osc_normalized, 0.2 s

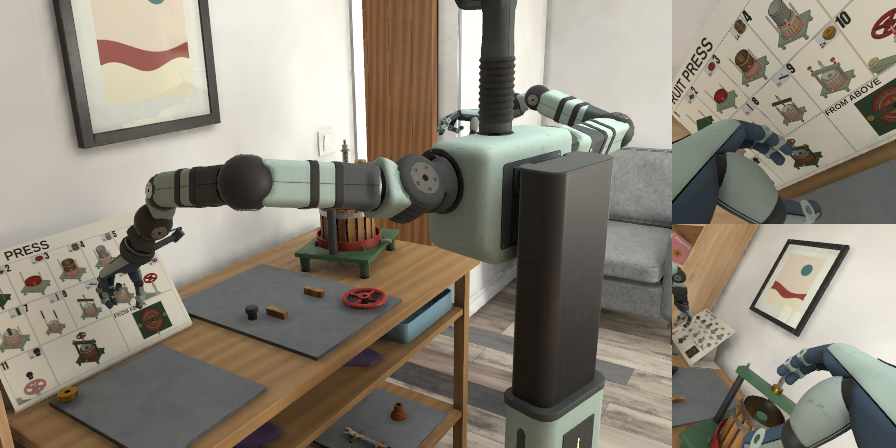R 428 -301 357, 6 67 -74, 60 57 56, 60, tips 12 3 105, 20 75 105, 6 76 105, -8 34 55. L 471 618 149, -1 2 -100, -79 -61 0, 48, tips 12 -9 104, 20 -70 105, 5 -70 105, -8 -34 55. Base. Camera -689 945 643, 77 -57 -30, -61 -79 -5

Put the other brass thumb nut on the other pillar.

[-0.001, 0.003, 0.001, 0.000, 0.000, 0.000, -0.51, 0.000, 0.000, 0.000, 0.000, 0.000, 0.000, 0.000, 0.000, 0.000, 0.000, 0.000, 0.000, -0.106, 0.239, -0.147, 0.008, -0.004, 0.060, -0.20, 0.000, 0.000, 0.000, 0.000, 0.000, 0.000, 0.000, 0.000, 0.000, 0.000, 0.000, 0.000, 0.000, 0.000, 0.000]
